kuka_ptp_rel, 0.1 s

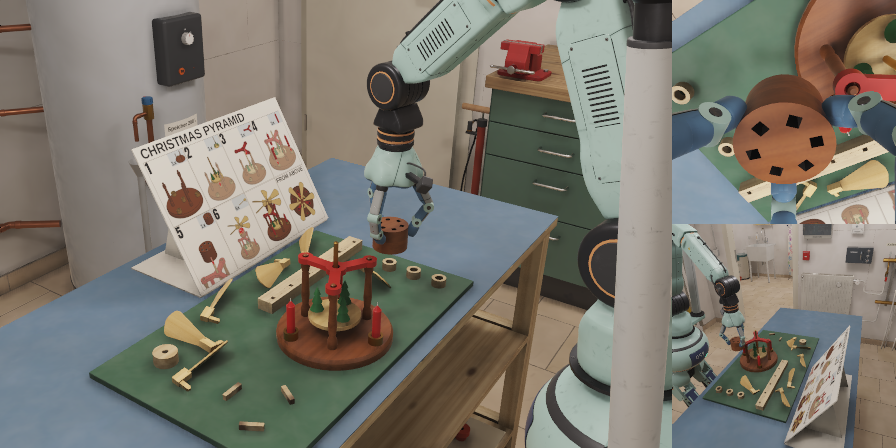R joints 11 8 119 1 46 -43, 379 -75 186, 0 -1 -100, 85 53 0, 52, tips 0 -34 146, 30 17 146, -30 17 146. Torso joints 274. Base. Camera -161 903 738, 50 -75 -44, -83 -56 2

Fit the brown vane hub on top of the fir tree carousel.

PTP_REL {A1 -2.61, A2 -0.37, A3 -1.89, A4 0.03, A5 2.01, A6 0.37}
GRIP(37.8)
